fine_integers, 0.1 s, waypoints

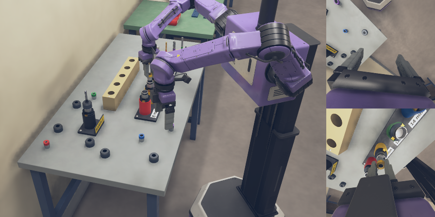R 401 -364 179, 0 0 -100, -98 -21 0, 24. L 514 157 321, 0 0 -100, 0 100 0, 94. Base. Camera 869 1126 1125, -27 -75 -60, -94 33 1
40138,-36384,17902,24436,-19724,-15,2396,51395,15683,32071,8,-31414,7,9400,0,0,0

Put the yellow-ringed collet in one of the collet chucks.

40005,-36651,15799,24393,-19798,14,92,51396,15577,32142,9,-31421,-4,9400,34,4,4
